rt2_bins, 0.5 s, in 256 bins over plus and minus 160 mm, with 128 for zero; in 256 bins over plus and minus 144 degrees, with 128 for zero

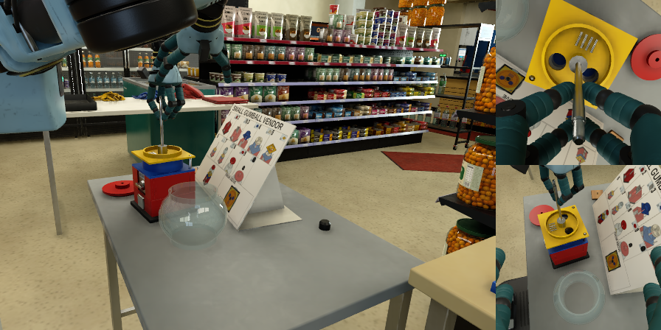R 365 -98 396, 16 73 -66, 98 -21 0, 112, tips 19 -70 129, 19 69 130, -19 69 130, -19 -70 129. L 380 143 267, 0 0 -100, -51 86 0, 2, tips 19 9 130, 19 -9 130, -19 -5 130, -19 6 130. Base. Camera 81 -807 432, 49 82 -30, 87 -50 3

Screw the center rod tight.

0 128 128 128 128 128 128 0 128 128 128 128 128 128 128 128 128 128 128 128 115 120 128 130 125 150 170 128 147 130 128 106 132 128 105 132 128 150 132 128 128 128
